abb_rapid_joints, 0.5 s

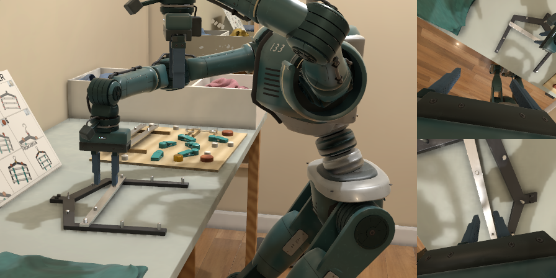R joints 81 -6 -84 55 78 -90 -17, 520 73 61, 1 0 -100, 98 -22 1, 31. L joints 145 63 -115 103 -61 109 -140, 371 330 346, 0 0 -100, 0 -100 0, 110. Torso joints 346. Base. Camera 451 1630 556, -11 -96 -25, -99 11 2
T_ROB_R: MoveAbsJ [80.6,-6.0,-84.4,54.6,78.2,-90.0,-17.2], vmax, fine, tool0;
T_ROB_R: g_MoveTo 30.9;
T_ROB_L: MoveAbsJ [145.5,63.1,-114.7,103.5,-60.6,109.3,-139.9], vmax, fine, tool0;
T_ROB_L: g_MoveTo 110.0;
Set_torso [346.3];
Set_base [0.0,0.0,0.0];

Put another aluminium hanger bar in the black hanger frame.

T_ROB_R: MoveAbsJ [81.2,14.4,-83.5,78.2,80.7,-92.5,-13.4], vmax, fine, tool0;
T_ROB_R: g_MoveTo 36.3;
T_ROB_L: MoveAbsJ [145.5,63.1,-114.7,103.6,-60.6,109.3,-139.9], vmax, fine, tool0;
